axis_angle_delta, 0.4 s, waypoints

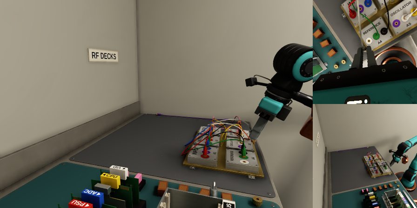R 449 108 137, 35 -13 -93, -32 -95 1, 12. Base. Camera 520 740 342, 35 -92 -19, -93 -35 -1

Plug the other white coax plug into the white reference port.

position: 1.0 -2.7 -3.9; rotation: -0.32 -0.95 0.02 18.2; gripper: 0.0
base: 0.0 0.0 0.0
